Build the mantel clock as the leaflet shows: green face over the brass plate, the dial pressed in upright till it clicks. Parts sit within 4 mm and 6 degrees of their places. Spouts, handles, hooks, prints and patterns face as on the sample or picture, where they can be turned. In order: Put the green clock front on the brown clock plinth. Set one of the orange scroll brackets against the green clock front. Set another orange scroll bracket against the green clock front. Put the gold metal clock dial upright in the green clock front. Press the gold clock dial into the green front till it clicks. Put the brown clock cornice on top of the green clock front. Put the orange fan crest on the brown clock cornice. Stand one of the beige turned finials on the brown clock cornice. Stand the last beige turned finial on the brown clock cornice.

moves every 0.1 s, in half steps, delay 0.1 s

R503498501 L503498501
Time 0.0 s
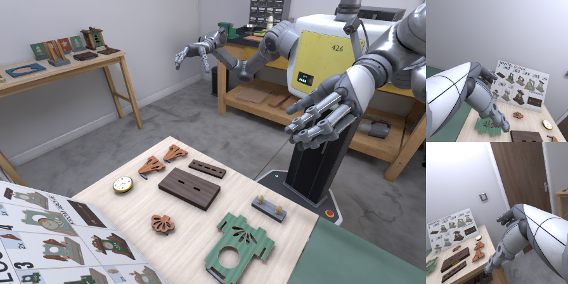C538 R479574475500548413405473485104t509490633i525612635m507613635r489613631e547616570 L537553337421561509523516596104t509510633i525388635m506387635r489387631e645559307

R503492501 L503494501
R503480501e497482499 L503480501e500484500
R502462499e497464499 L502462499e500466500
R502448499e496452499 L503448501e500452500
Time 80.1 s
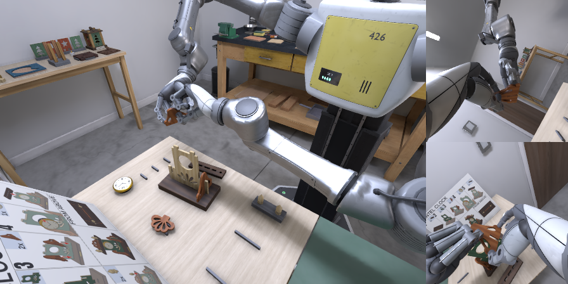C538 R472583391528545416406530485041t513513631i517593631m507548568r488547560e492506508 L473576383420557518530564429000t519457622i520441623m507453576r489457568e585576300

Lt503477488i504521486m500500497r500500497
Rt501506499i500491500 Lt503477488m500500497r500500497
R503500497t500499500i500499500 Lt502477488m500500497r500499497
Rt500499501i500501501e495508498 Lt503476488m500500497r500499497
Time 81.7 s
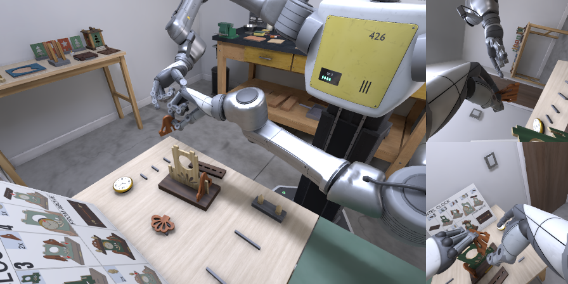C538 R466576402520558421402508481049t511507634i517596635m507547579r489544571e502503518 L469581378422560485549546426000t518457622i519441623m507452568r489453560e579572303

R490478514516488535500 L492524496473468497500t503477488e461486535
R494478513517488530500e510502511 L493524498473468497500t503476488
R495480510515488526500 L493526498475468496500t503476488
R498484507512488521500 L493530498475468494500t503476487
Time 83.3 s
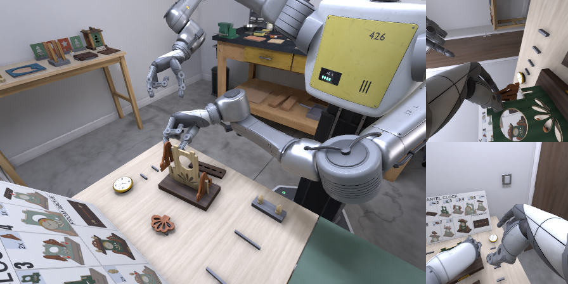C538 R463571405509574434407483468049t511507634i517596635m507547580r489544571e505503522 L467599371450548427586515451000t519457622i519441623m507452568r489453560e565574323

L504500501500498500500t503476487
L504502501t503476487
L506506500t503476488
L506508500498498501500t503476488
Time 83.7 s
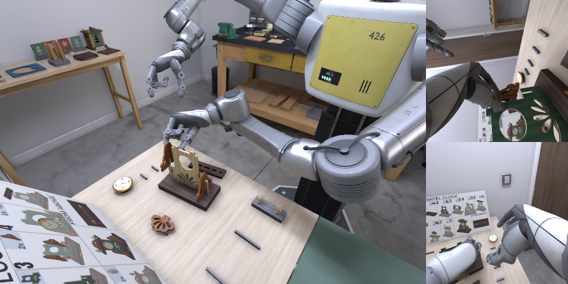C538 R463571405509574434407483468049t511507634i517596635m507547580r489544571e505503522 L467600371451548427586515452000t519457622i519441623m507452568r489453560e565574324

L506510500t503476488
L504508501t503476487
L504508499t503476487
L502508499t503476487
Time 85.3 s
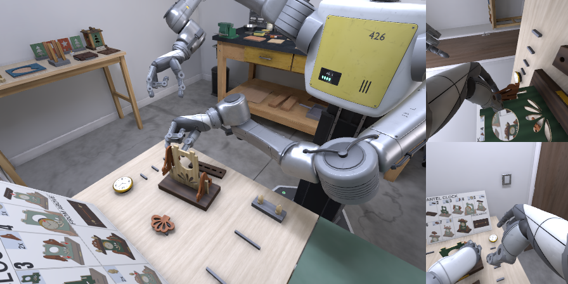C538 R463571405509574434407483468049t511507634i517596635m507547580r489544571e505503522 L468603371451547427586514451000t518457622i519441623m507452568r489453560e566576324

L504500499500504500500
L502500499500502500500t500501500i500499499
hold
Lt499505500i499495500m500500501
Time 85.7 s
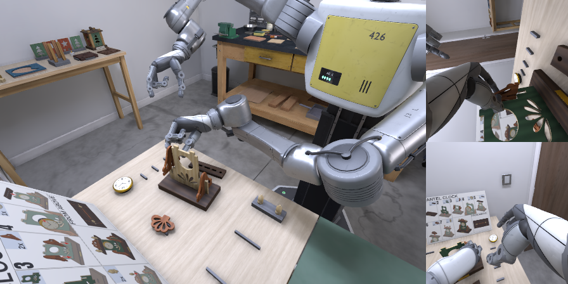C538 R463571405509574434407483468049t511507634i517596635m507547580r489544571e505503522 L468603371449547428585514449000t518459622i519439623m507452568r489453560e566576323

L504496499t499507500i499493500m500501506r500502505
L504484501i499495500
L506468504500498500500t500503500i500499500m500500507r500501506
L506454506500496500500m500500506r500501506e486476503
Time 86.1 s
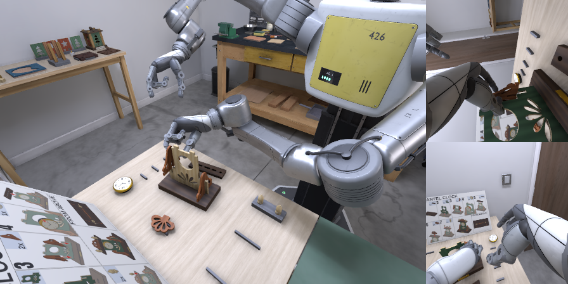C538 R463571405509574434407483468049t511507634i517596635m507547580r489544571e505503522 L468602371449547428585514449007t517465622i518432623m507453573r489455564e565575323

L507446508500496500500m500500506r500501505
L508448506500496500500r500502504
L506458506r500501502
L505474502500498500500
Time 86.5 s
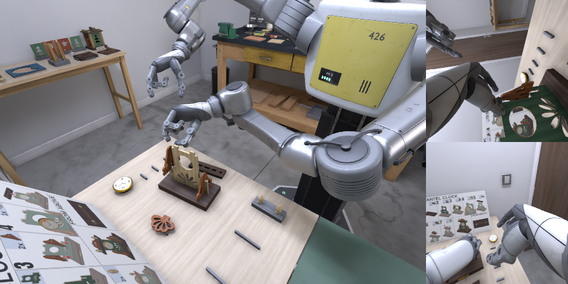C538 R463571405509574434407483468049t511507634i517596635m507547580r489544571e505503522 L469592372451547427586514451006t517466622i518433623m507453580r489457571e563570323

hold
L504496501
hold
hold
Lt500498501i499496501m499500501
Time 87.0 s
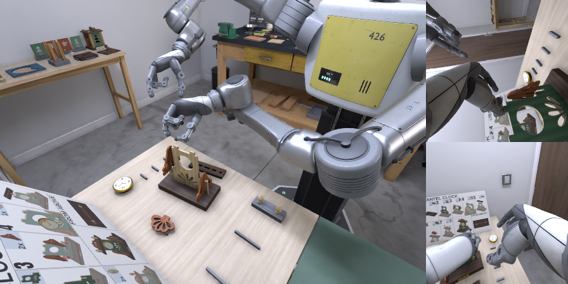C538 R463571405509574434407483468049t511507634i517596635m507547580r489544571e505503522 L469590373451547427586514452006t517466622i518433623m507453580r489457571e563570324

Lt502487503i498476507m499498518r500501507
Lt507458498i501443502m497472548r498491536
Lt511442486i509425485m496416548r495447558
Lt511446477i510445481m499386509r492399535
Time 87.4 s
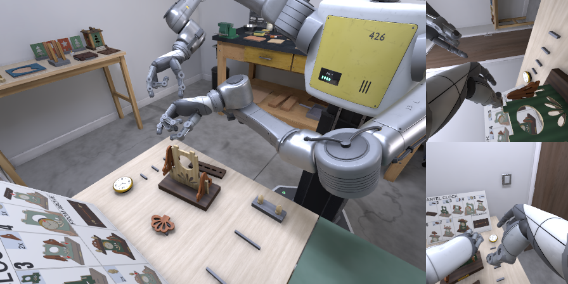C538 R463571405509574434407483468049t511507634i517596635m507547580r489544571e505503522 L469590373451547427586514452012t523429623i519377627m504424630r487447610e563570324

Lt507467479i509469480r493401500
Lt503488490i505489489r498442479
Li501499498m501493494r500483487
Lt499508502i494523519m499518513r501506504
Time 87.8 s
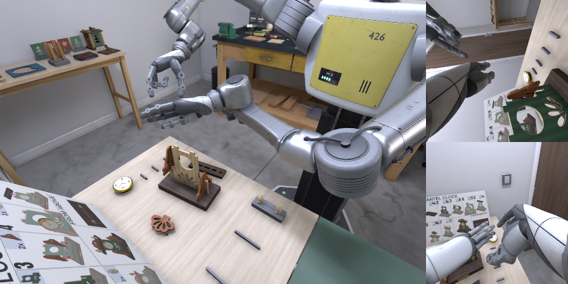C538 R463571405509574434407483468049t511507634i517596635m507547580r489544571e505503522 L469590373451547427586514452039t530398604i528349609m505337612r481349611e563570324

Lt496523499i489556529m499576521r502548519
Lt494542489i492583521m501608486r506594498
Lt494545483i497572507m503589456r507593458
Lt497530482i501545497m503540453r505555447
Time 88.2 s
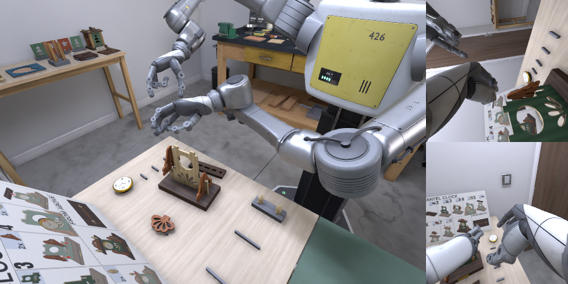C538 R463571405509574434407483468049t511507634i517596635m507547580r489544571e505503522 L469590373451547427586514452000t523440601i517427639m505445607r487443611e563570324

Lr502515465
Lt500503495
Lt500502498i500503499m500501497r500500494
L501498497r500499495
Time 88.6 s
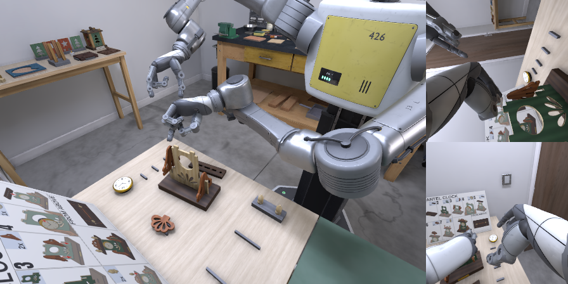C538 R463571405509574434407483468049t511507634i517596635m507547580r489544571e505503522 L469590373451547427586514452000t523451587i518447635m507453584r489457575e563570324

L501500496m500501497
L499502492m500500497
L496506489501502502500
L496508489
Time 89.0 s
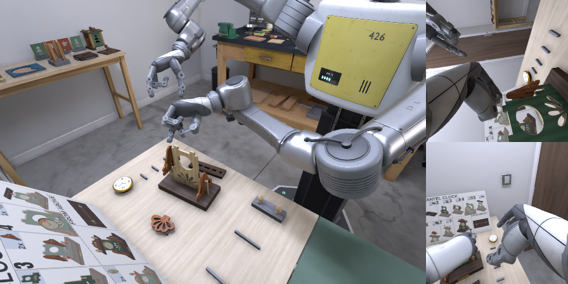C538 R463571405509574434407483468049t511507634i517596635m507547580r489544571e505503522 L468591371451547427586514451000t523452586i519448634m507453581r489456572e563570323

L499510492
L501510497
L501512497
L501514497i500499500
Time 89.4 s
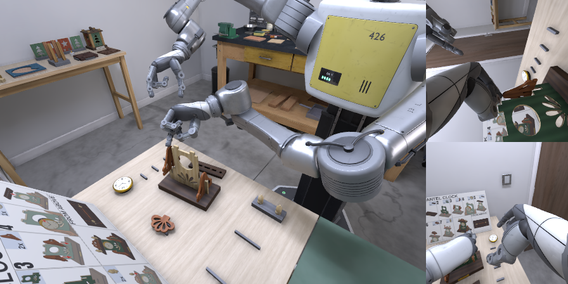C538 R463571405509574434407483468049t511507634i517596635m507547580r489544571e505503522 L468593370450547427586515451000t523452586i519448634m507453581r489456572e564571323

L501518496
L499520496i500498501e501502502
L499520498i499497501
L501520497i501503499
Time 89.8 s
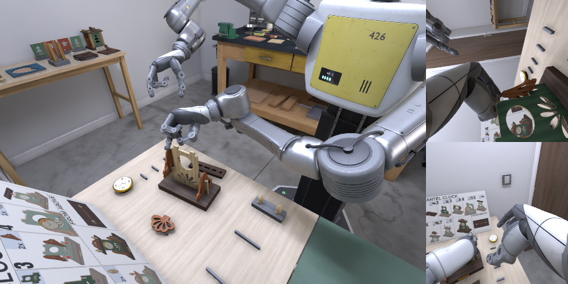C538 R463571405509574434407483468049t511507634i517596635m507547580r489544571e505503522 L467596370450547427586515451000t523452586i518443636m507453581r489456572e564572323

L504522499
L504522499i501503499
L502522499
L502522499i499500500
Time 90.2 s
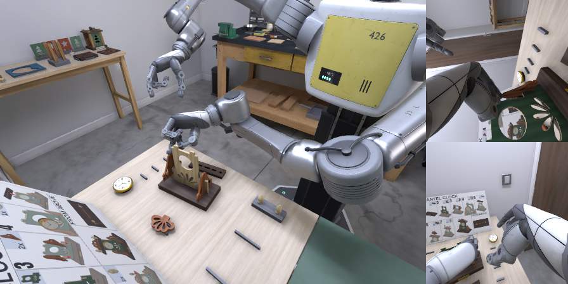C538 R463571405509574434407483468049t511507634i517596635m507547580r489544571e505503522 L467600370450547427586515451000t522452587i519450634m507453581r489456572e565574323

L502524499i499499500
L504522499
L504522499
L504522499
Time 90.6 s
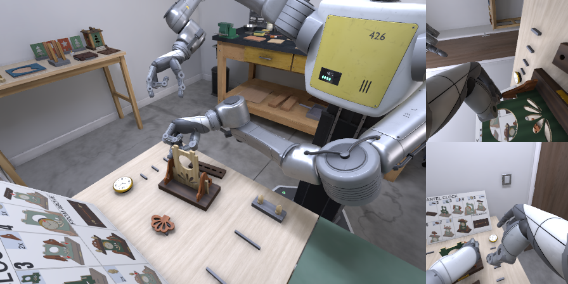C538 R463571405509574434407483468049t511507634i517596635m507547580r489544571e505503522 L467605370450547427586515451000t522452587i519450634m507453581r489456572e566577324

L501522497i499498501
L501518497
Li499497501
L502506499i500499500
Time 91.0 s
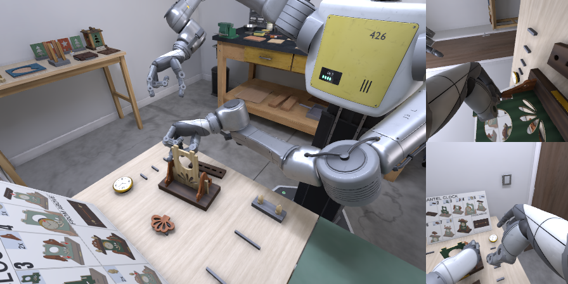C538 R464571406509574434407483468049t511507634i517596635m507547580r489544571e505503522 L467606370450546427586515451000t523452587i518446635m507453581r489456572e566578325

L503492501i500501500e494490500
L508478510i500502499e490484501
L518468521
L525464529
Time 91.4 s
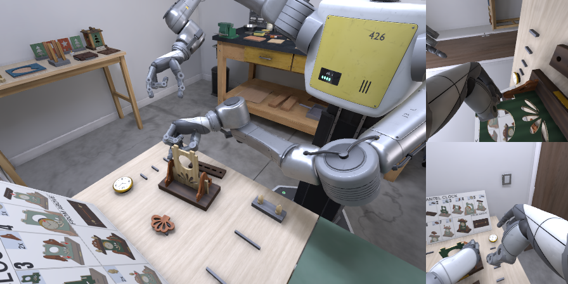C538 R463572405510574434407483468049t511507634i517596635m507547580r489544571e505503522 L468603371450547427586514451000t523452587i519449634m507453581r489456572e565576324

L524470528i500501500
L515482520i500502500
L507492508i500501500
Li500499500
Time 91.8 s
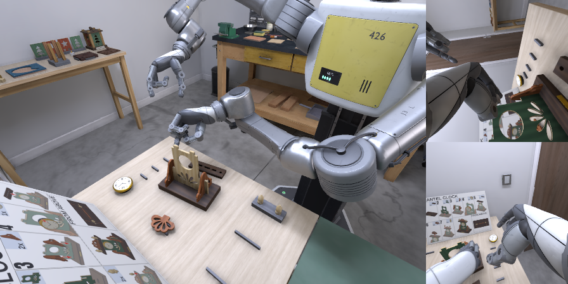C538 R463571405509574434407483468049t511507634i517596635m507547580r489544571e505503522 L471599376450547427586515451000t523452587i519449634m507453581r489456572e564575326

hold
hold
Lt500500503i499495502
Lt498501518i497480505
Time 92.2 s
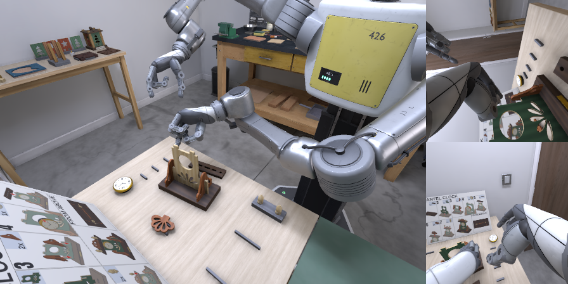C538 R463571405509574434407483468049t511507634i517596635m507547580r489544571e505503522 L471599376450547427586515451000t522453587i519450634m507453581r489456572e564575326

Lt493518541i496459505
Lt488547543i498448500
Lt489552528i500457496
Lt493540507
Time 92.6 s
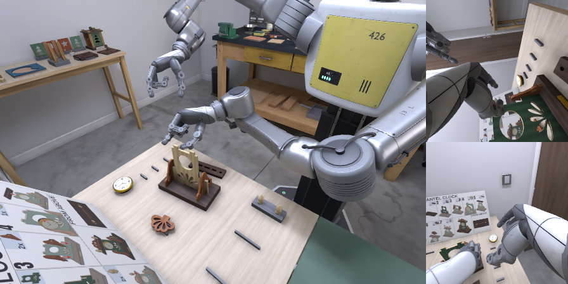C538 R463571405509574434407483468049t511507634i517596635m507547580r489544571e505503522 L471599376450547427586515451051t512492635i516397637m507453581r489456572e564575326

Lt497518498
hold
hold
Rt499494500i503493500m499498501r499499502
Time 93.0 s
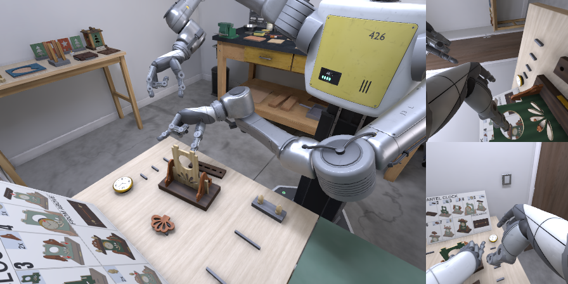C538 R463571405509574434407483468049t511507634i517596635m507547580r489544571e505503522 L471599376450547427586515451072t509510633i516389635m507453581r489456572e564575326

Ri503497501m499501504r499500503
Rt499494500i503493500m499501504r499500503
Rt499495500i502493500m499501504r499500504
Ri502493500m499501504r499501504
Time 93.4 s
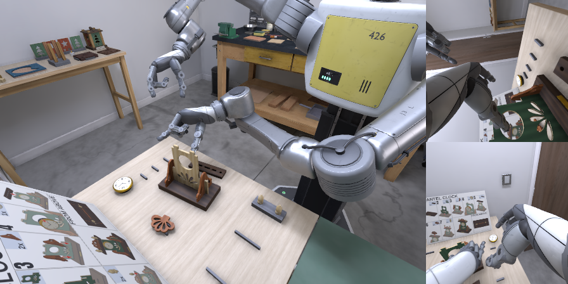C538 R463571405509574434407483468052t510500634i520588635m506548584r488543575e505503522 L471599376450547427586515451072t509510633i516389635m507453581r489456572e564575326

Ri502493500m499501504r499501504
Ri502493499m500501504r500501504
Ri502493499m500502504
Ri502493499m500502504r500500502
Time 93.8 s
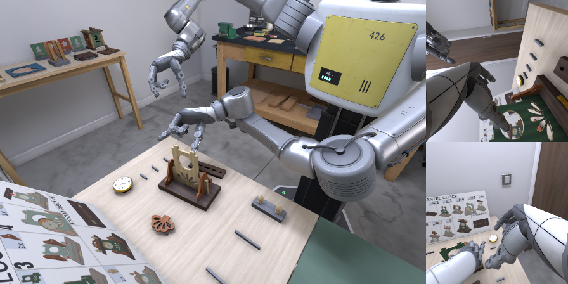C538 R463571405509574434407483468051t510497634i523579635m505549589r488544580e505503522 L471599376450547427586515451072t509510633i516389635m507453581r489456572e564575326

Ri501493499m500502504r500499502
Ri501493499m500502504
Ri501493498m500502504r500499502
Ri500484495m500507510r500498505 Lt501496501i500502501
